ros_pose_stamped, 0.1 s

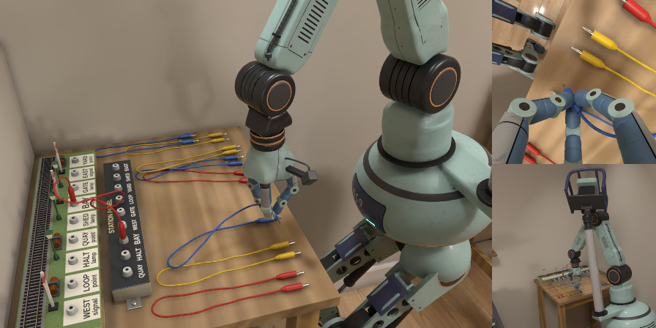R 313 106 58, -8 0 -100, 100 0 -8, 6, tips 0 -9 145, 9 3 146, -12 5 147. Base. Camera 557 744 612, -24 -80 -55, -96 29 0
pose: {position: {x: 0.3133, y: 0.1061, z: 0.0580}, orientation: {x: -0.708, y: -0.705, z: 0.027, w: 0.029}}
gripper: {position: 0.0055}
thumb: {thumb_x: 0.0000, thumb_y: -0.0092, thumb_z: 0.1453}
index: {index_x: 0.0092, index_y: 0.0035, index_z: 0.1464}
middle: {middle_x: -0.0120, middle_y: 0.0054, middle_z: 0.1467}
base: {forward: 0.0000, left: 0.0000, turn_left: 0.000}

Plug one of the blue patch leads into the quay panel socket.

pose: {position: {x: 0.3131, y: 0.1059, z: 0.0579}, orientation: {x: -0.708, y: -0.705, z: 0.028, w: 0.030}}
gripper: {position: 0.0000}
thumb: {thumb_x: 0.0000, thumb_y: -0.0012, thumb_z: 0.1415}
index: {index_x: -0.0054, index_y: -0.0033, index_z: 0.1379}
middle: {middle_x: 0.0029, middle_y: -0.0017, middle_z: 0.1386}
base: {forward: -0.0002, left: 0.0003, turn_left: 0.000}
